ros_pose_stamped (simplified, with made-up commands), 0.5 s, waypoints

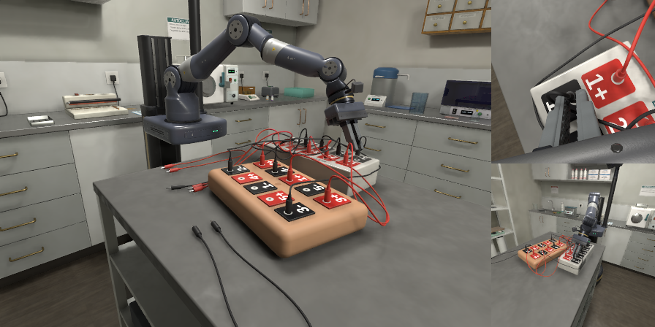R 801 115 962, 52 -11 -85, -22 -98 0, 11. Base. Camera 1148 -602 1170, -70 63 -34, 66 75 2
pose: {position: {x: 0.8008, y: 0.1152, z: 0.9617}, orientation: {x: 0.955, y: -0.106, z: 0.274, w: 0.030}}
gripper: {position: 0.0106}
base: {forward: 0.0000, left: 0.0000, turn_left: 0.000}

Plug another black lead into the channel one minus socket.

pose: {position: {x: 0.8010, y: 0.1159, z: 0.9454}, orientation: {x: 0.955, y: -0.106, z: 0.275, w: 0.029}}
gripper: {position: 0.0001}
base: {forward: -0.0001, left: 0.0000, turn_left: 0.000}
